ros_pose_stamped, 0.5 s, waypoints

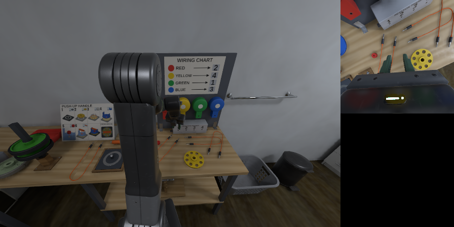R 465 -272 1010, 26 -22 -94, -63 -77 1, 32. Base. Camera -85 -31 1484, 80 -29 -53, -34 -94 0
pose: {position: {x: 0.4651, y: -0.2722, z: 1.0097}, orientation: {x: 0.928, y: -0.331, z: 0.161, w: 0.062}}
gripper: {position: 0.0320}
base: {forward: 0.0000, left: 0.0000, turn_left: 0.000}

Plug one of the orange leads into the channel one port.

pose: {position: {x: 0.5144, y: -0.2891, z: 0.8722}, orientation: {x: 0.846, y: -0.467, z: 0.227, w: 0.126}}
base: {forward: -0.0001, left: 0.0001, turn_left: 0.000}
